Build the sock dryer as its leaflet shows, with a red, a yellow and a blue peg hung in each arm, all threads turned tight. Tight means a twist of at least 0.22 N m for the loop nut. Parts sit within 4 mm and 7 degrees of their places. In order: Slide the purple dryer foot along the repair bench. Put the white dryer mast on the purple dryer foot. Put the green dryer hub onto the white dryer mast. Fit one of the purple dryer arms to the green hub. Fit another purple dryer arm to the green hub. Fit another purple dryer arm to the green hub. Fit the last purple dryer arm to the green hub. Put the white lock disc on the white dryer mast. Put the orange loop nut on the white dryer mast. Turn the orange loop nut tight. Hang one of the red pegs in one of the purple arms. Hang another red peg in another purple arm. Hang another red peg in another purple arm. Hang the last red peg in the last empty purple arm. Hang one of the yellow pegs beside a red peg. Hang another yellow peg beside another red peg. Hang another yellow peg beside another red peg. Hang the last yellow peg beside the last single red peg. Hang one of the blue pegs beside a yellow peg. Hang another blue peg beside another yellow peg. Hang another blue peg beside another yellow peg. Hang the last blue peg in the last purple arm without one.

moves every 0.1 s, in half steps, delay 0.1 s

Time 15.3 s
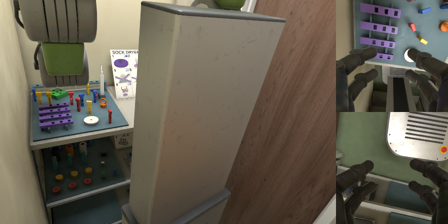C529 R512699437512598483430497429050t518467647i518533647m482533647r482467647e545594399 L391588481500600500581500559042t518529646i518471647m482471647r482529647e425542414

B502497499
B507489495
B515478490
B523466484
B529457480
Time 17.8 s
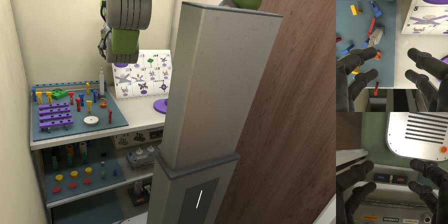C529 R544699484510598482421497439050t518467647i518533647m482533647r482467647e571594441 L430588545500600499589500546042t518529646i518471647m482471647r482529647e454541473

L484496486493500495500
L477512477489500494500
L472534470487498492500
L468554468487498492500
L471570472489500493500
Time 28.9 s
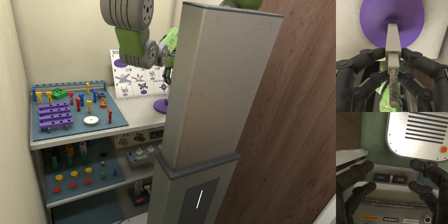C529 R544699484510598482421497439050t518467647i518533647m482533647r482467647e571594442 L520613537508599486591498542018t518518646i518484646m482493646r482507646e493557472

Lt500502499i500498499m500498499r500502499
Lt500509500i500491500m500487500r500513500
Lt500513500i500488501m500483501r500517501
Lt500509501i500492501m500484501r500516501
Lt500502501
Lt500497500
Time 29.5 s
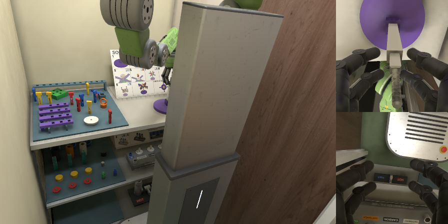C529 R544699484510598482421497439050t518467647i518533647m482533647r482467647e571594442 L520613537508599486591498542040t518530646i518474646m482477646r482523646e493557472

hold
L500494498t500498500
L500486498
L498468498
L499446496
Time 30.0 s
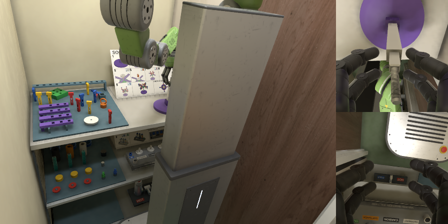C529 R544699484510598482421497439050t518467647i518533647m482533647r482467647e571594442 L520611537508599486591498542037t518526647i518474646m482474646r482525646e493556472

L499430496
L501424496
L496430498500498500500
Re502500500 L492448497498494500500e496458501
L474474495498482500500e484474498
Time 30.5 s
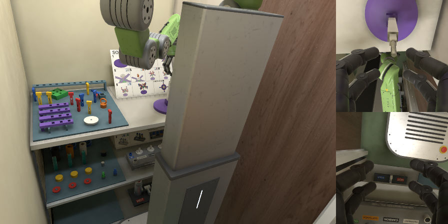C529 R544699484510598482421497439050t518467647i518533647m482533647r482467647e571594442 L520594537509599487590498543037t518526647i518474646m482474646r482526646e493546472

L455496492498468498500e469502488
Re498500502 L429512489499450496500e455522476
L405522486497432496500e442536466
L389526484497422494500
L383528481499416494500
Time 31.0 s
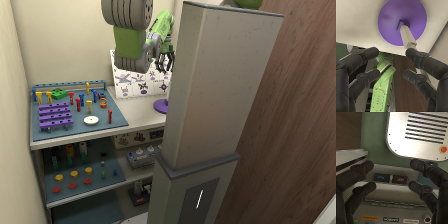C529 R544699484510598482421496439050t518467647i518533647m482533647r482467647e571594442 L503596535517598490564497577037t518526647i518474646m482474646r482526646e481553465

L383528481501414494500
L382530481501414494500
L383530483501414494500
L385530483501414496500
L383530483502414496500
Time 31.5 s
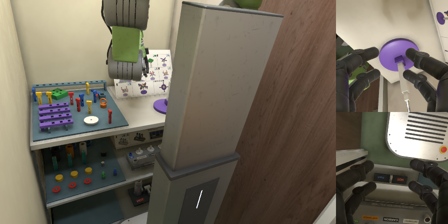C529 R544699484510598482421497439050t518467647i518533647m482533647r482467647e571594442 L473603531524597508491494599037t518526647i518474646m482474646r482526646e467569453

L385530481502414496500
L385530481504414497500
L387528483506414499500
L387528483506414501500
L387530483506414501500
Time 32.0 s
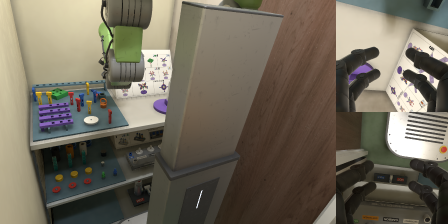C529 R544699484510598482421497439050t518467647i518533647m482533647r482467647e571594442 L442611528513595528423492564037t518526647i518474646m482474646r482526646e460579443

L387530483506414501500
L389528486506412503500
L389528488505412505500
L387528487505412505500
L389528488505414507500
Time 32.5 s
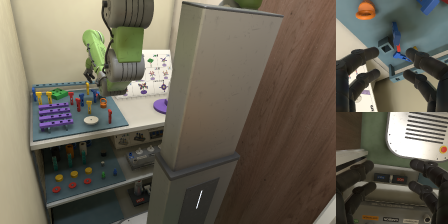C529 R544699484510598482421497439050t518467647i518533647m482533647r482467647e571594442 L411619525487594533401490490037t518526647i518474646m482474646r482526646e456582440

L387528487503412506500
L389528488503414508500
L388528490503414508500
L396530491501420508500
L408530492499430508500
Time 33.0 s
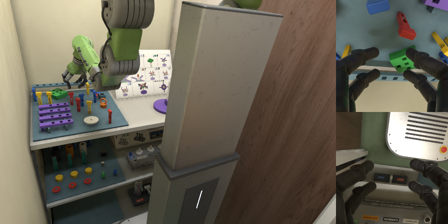C529 R544699484510598482421497439050t518467647i518533647m482533647r482467647e571594442 L381627521463592516438488423037t518526647i518474646m482474646r482526646e446577450

L432536493499446506500
L456544496499464504500
L478542497499480504500
L494530499
L502516500
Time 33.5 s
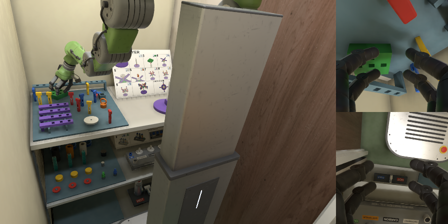C529 R543699484510598482421497439050t518467647i518533647m482533647r482467647e571594442 L366638520457590500470486406037t518526647i518474646m482474646r482526646e439570458

hold
hold
hold
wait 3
L504498499
hold
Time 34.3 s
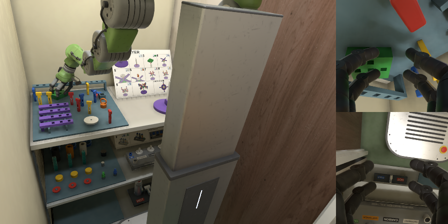C529 R544699484510598482421497439050t518467647i518533647m482533647r482467647e571594442 L366640520456590500470486406037t518526647i518474646m482474646r482526646e439570458

hold
hold
L497508506502500500500
L494516511
L493522511
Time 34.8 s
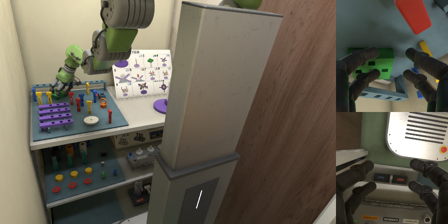C529 R544699484510598482421497439050t518467647i518533647m482533647r482467647e571594442 L366641521456590501470486406037t518526647i518474646m482474646r482526646e438568460

L497522508
L500516502
L502508498
Lm500499501
L503504494500500498500m500498501
